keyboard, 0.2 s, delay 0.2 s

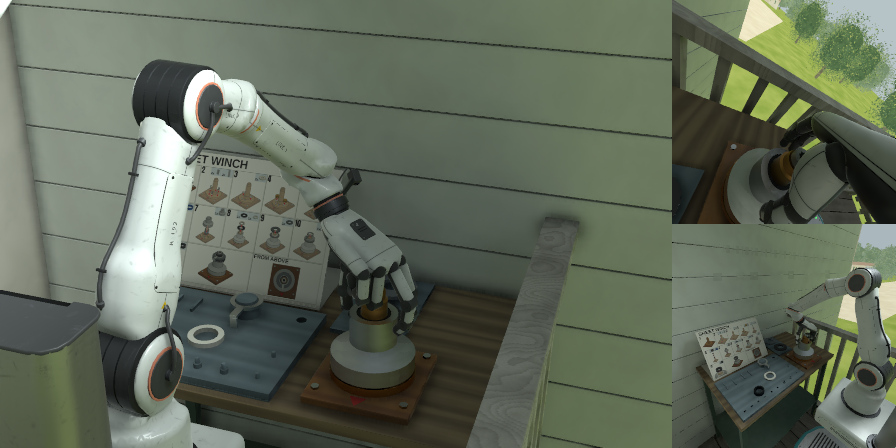R 75 806 1382, 1 100 -1, 77 -2 -64, 103, tips 21 4 177, 34 128 178, 9 128 178, -14 56 90, -30 55 83. Base. Camera 952, 0 42 91, 100 -1 0

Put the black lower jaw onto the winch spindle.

> d6 r11 w27 k4 q11 l1 z7 thumb 0 -1 0 index 0 2 0 middle 0 1 0 ring 0 1 1
